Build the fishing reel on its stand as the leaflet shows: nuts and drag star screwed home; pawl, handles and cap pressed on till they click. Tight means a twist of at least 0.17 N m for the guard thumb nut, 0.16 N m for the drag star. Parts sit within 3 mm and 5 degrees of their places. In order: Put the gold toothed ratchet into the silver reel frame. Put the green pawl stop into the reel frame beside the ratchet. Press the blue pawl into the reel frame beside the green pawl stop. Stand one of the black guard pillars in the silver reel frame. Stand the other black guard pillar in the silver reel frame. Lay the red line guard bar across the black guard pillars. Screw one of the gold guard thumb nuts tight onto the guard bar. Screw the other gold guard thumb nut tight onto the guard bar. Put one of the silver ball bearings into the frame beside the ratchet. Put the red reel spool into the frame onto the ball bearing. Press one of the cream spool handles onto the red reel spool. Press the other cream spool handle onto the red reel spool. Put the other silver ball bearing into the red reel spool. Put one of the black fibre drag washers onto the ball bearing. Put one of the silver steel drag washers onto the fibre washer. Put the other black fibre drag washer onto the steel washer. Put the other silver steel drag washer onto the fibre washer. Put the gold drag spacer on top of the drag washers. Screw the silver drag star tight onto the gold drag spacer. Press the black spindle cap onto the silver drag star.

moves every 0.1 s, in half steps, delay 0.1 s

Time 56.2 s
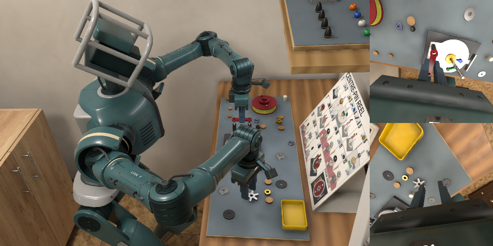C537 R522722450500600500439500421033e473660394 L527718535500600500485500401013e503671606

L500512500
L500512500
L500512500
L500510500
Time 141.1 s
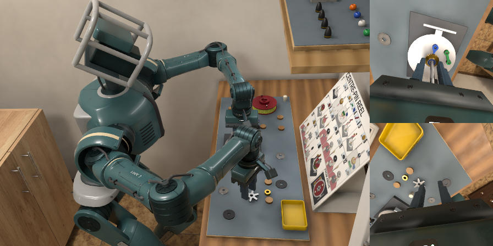C537 R522722450500600500439500421033e473660394 L525730518499600501401499515030e510677592

L500468500
L500454500
L503446503
L510436520498498501500
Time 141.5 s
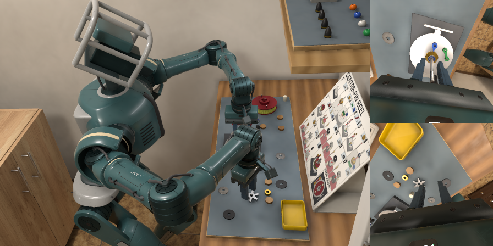C537 R522722450500600500439500421033e473660394 L525724518500600500401500515030e510674592

L521436542498494501528
L530462568500492500500
L539494584500490500500e469498559
L543512590500490500500
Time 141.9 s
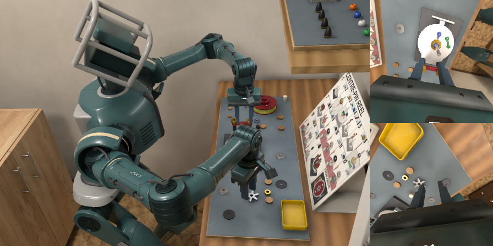C537 R522722450500600500439500421033e473660394 L529712527500600500401500512039e507670599

L543514590502490499500
L541516590502490499500
L542516592500490500500
L543516591500490500500
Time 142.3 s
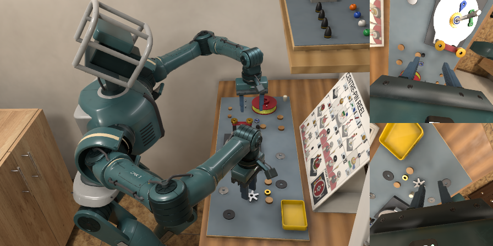C537 R522722450500600500439500421033e473660394 L538715547499600500400499504058e499672611

L543516591500490500500e472506533
L543516590501490498500e473500529
L541516590501490498500
L540516588500490500500
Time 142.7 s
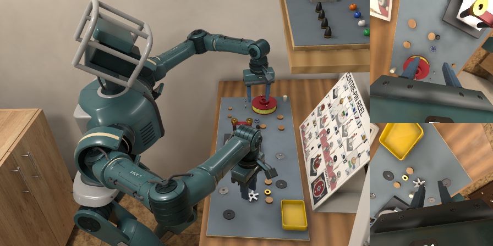C537 R522723450500600500439500421033e473661394 L549719570500600500400500495058e492674620

L539518582500490500500
L528528559502492499500
L515534529
L505522509
